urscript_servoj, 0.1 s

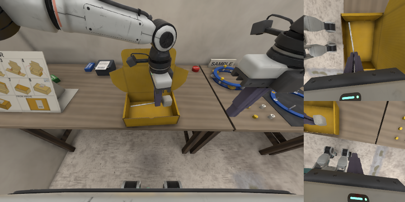R joints 103 61 -73 126 113 -109 69, 327 -246 986, 0 0 -100, 0 -100 0, 0. L joints 118 4 -114 86 121 -73 172, 438 -24 897, -1 0 -100, 98 19 -1, 5. Torso joints 274. Base. Head 0 49. Camera 148 0 1240, 66 0 -75, 0 -100 0
servoj([1.8013, 1.0691, -1.2799, 2.1981, 1.9677, -1.8937, 1.2089]) # right
rq_move(255) # right
servoj([2.0514, 0.0717, -1.9901, 1.4978, 2.1094, -1.2703, 3.0044]) # left
rq_move(246) # left
set_torso([0.274])
set_base([0.000, 0.000, 0.0000])
set_head([0.0001, 0.8542])

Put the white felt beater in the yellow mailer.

rq_move(250) # right
servoj([2.0405, 0.0720, -1.9979, 1.5035, 2.0990, -1.2577, 3.0082]) # left
rq_move(255) # left
set_base([0.000, 0.000, -0.0001])
